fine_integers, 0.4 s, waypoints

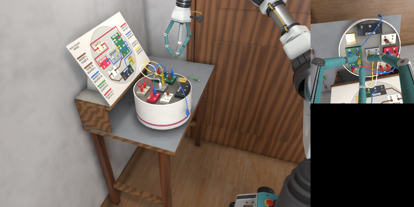R 606 -245 1054, 14 10 -99, 64 75 17, 26, tips 0 -19 200, 17 10 200, -17 9 199. Base. Camera 339 714 1553, 29 -73 -61, -94 -32 -7
60645,-24472,105362,10482,28523,2175,2555,0,-1900,19969,1690,954,19962,-1664,940,19937,0,0,0

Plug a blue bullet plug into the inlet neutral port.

53804,-13158,105154,18621,21798,831,3891,0,-2800,19970,2440,1404,19962,-2414,1390,19937,-1,-26,-3
